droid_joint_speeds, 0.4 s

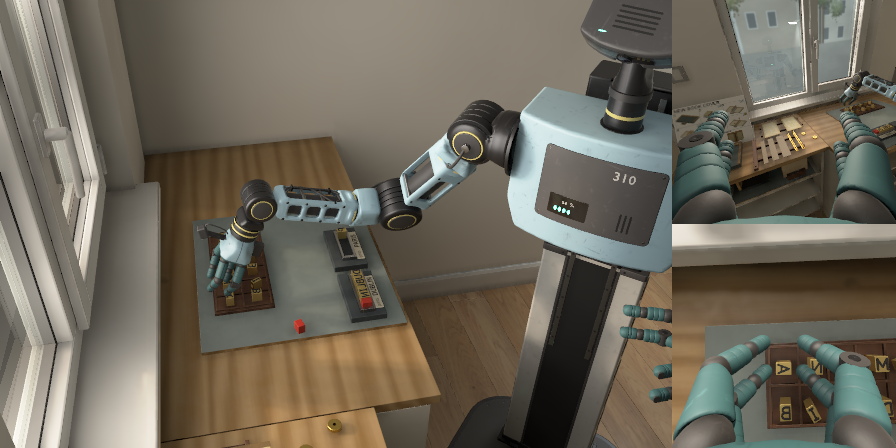R joints -7 32 46 89 25 -80 97, 350 -671 80, 30 -32 -90, -73 -68 0, 27, tips 19 -22 131, 19 22 131, -19 22 131, -19 -22 131. L joints -4 19 22 139 -86 75 -136, 406 151 378, 47 -88 -7, -88 -46 -15, 112, tips 19 66 131, 19 -66 131, -19 -66 131, -19 66 131. Torso joints 703. Base. Camera 1164 156 1039, -68 -44 -58, -54 84 0

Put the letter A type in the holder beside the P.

[-0.02, -0.07, -0.02, -0.07, -0.03, 0.13, -0.02, 0.78, 0.000, 0.007, 0.000, 0.000, -0.008, -0.001, 0.000, -0.006, 0.000, 0.000, 0.007, 0.000, 0.00, 0.00, 0.00, 0.00, 0.00, 0.00, 0.00, 0.00, 0.000, 0.000, 0.000, 0.000, 0.000, 0.000, 0.000, 0.000, 0.000, 0.000, 0.000, 0.000, 0.000, 0.000, 0.000, 0.000]
